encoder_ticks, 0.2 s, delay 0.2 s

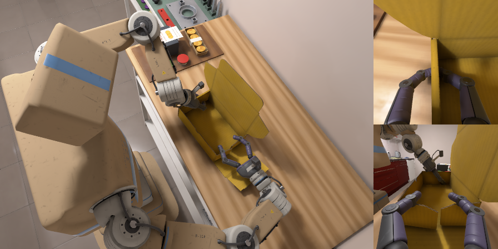R joints 69 38 -84 56 -39 73 124, 457 -150 75, -10 99 -8, 99 10 -1, 56, tips 0 -38 146, 0 34 146. L joints 108 -7 -120 100 -72 -28 -65, 480 82 21, 65 7 -76, 11 -99 0, 3, tips 0 10 144, 0 -10 145. Torso joints 444. Base. Camera 103 -357 936, 26 36 -90, 88 -48 6
2836,2480,1092,2686,1609,2874,3461,56,0,-38,146,0,34,146,3276,1967,678,3185,1229,1734,1311,3,0,10,144,0,-10,145,444,0,0,2048

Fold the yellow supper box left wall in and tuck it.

2827,2473,1084,2671,1620,2882,3450,55,0,-37,146,0,34,146,3244,1890,625,3197,1156,1630,1451,0,0,9,144,0,-6,144,444,0,0,2048
